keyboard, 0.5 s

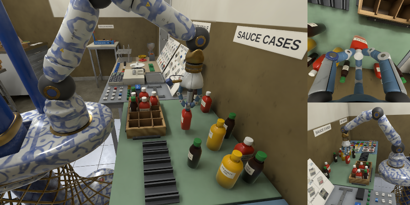R 143 317 489, 1 100 0, 25 0 97, 18, tips 0 -18 146, 14 9 146, -15 8 146. Base. Camera 465, 0 53 85, 100 0 0

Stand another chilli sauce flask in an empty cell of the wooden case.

> a94 r48 w17 q3 x15
